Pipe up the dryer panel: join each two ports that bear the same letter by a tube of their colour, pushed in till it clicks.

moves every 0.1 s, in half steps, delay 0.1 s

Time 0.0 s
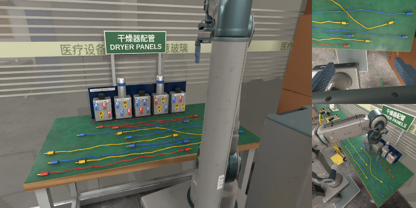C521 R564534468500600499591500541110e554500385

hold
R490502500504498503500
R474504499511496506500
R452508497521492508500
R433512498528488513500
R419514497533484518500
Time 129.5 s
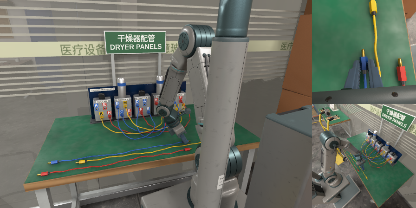C521 R543634458548587514529500404014e536508408

R479442525500468500500
R462438542500456500500
R449444558500448498500
R443450567500444500500
R438458572500444500500
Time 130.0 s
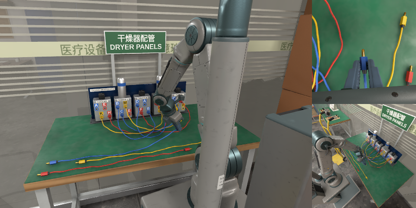C521 R532618471538587533566499425014e540504398

R436466573502444500500
R433474575502442500500
R431482575500442500500
R431488577500442500500
R431490577500442500500
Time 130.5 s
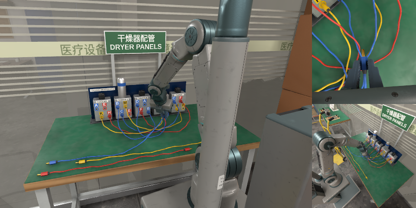C521 R515612489518587546594499465014e540505402

R431490577502442500500e514522554
R430492579502442500500
R434496581500448502500
R438502584500456502500
R449508580500468500500
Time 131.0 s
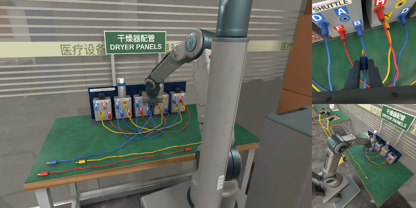C521 R497610510492587549599500515014e543512417

R463512568502480500500
R477510547502490500500
R492506521
hold
hold
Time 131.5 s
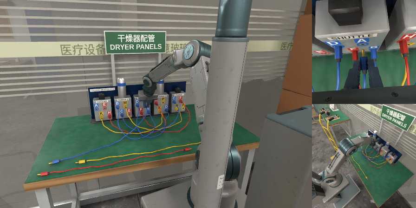C521 R489612523486587548596500528014e544522431

hold
R499500506
R498498510498498500500
R497498514
R497500516
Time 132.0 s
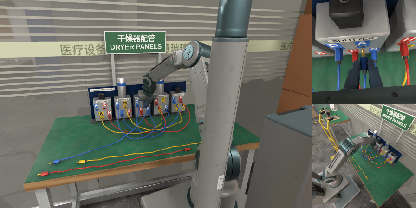C521 R489612525486587547596500529014e544523433

R495500517
R494500519
R494500523
R494500523
R494500521
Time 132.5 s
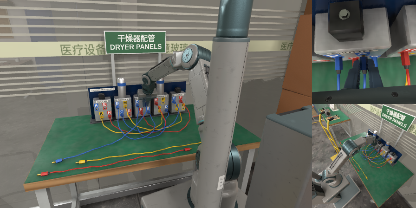C521 R488612529486588546596500529014e543527436

R495500517
R495500517504500503500
R495500515
R497500508
R500500498
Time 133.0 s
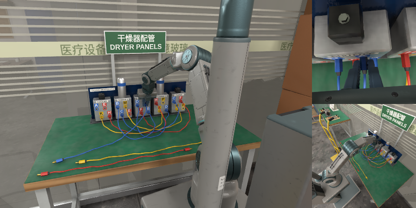C521 R488612529486588545596500529014e543527437

R501500496
hold
hold
R500498498500500500510
R500498498500500500506
hold
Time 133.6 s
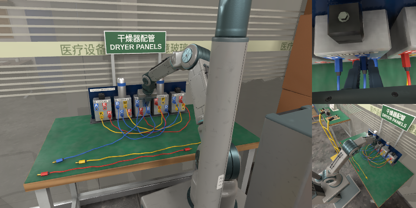C521 R488612529485587547596501529021e543526436

hold
hold
hold
R500480478500492500500
R497462451500484500500e533468467
R478458423500472500500
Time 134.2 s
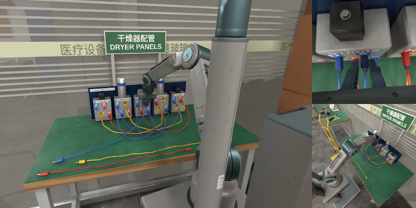C521 R487611527484587547595501531020e544524434

R451472403500462500504
R428490393500458500500
R417504391500456500500
R410516396500454500500
R409520398500454500500
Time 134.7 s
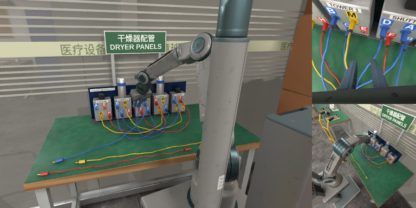C521 R471605499468587538576500565024e549515423

R410522396498454500500e490508512
R408522395498456500500e486514520
R409524398500456500500
R410524396500454500500
R410522396500454502500
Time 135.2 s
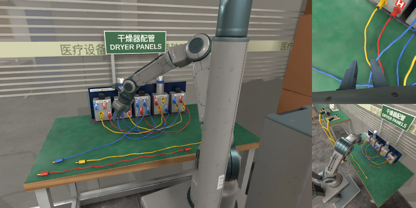C521 R449611473456587523546500589024e544518426

R409522398500456502500
R410522396500456500500
R411522396500456500500
R413522398498456500500e441550534
R413522400498456500500e435558533
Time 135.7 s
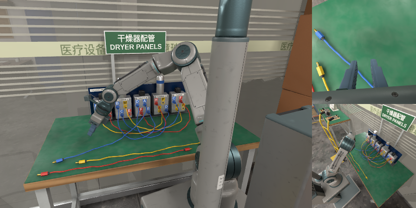C521 R424617444450587503505500600024e531526433

R423520410500462500500e435552522
R435516423500468502500e443544514
R453510445500476502500e456534506
R470508464500484500500e469526502
R485504481500492500500
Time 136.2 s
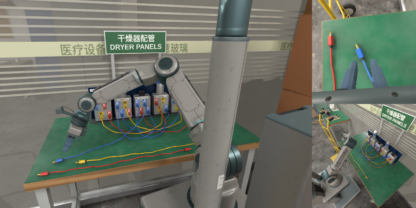C521 R405622422452587486472500596024e515539438

R495500495
hold
hold
R498508500500490502500
R494518499500482502500
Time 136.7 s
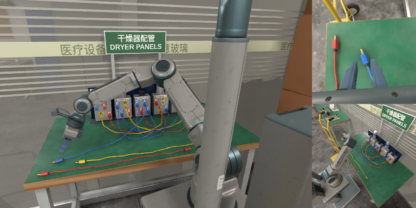C521 R403623419453586483466500594024e513542439

R490526500500476500500
R487530495502470500500
R489532496500472500500
R492532499500480500500
R496528499500488500500
